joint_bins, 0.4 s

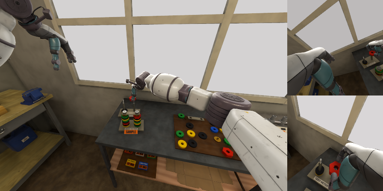R joints 98 11 -85 66 64 -54 55, 891 177 195, -7 28 -96, 98 19 -1, 28, tips 24 25 135, 24 92 136, 9 55 80. L joints 93 63 -36 102 66 -104 34, 669 461 529, 0 0 -100, -99 -17 0, 119, tips 22 14 152, 30 -130 154, 6 -130 154. Torso joints 523. Base. Camera 173 9 661, 85 9 -52, 10 -99 0

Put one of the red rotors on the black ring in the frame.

127 106 129 95 132 134 116 28 128 128 128 128 128 128 128 128 128 128 128 128 128 128 128 128 255 128 128 128 128 128 128 128 128 128 128 128 128 128
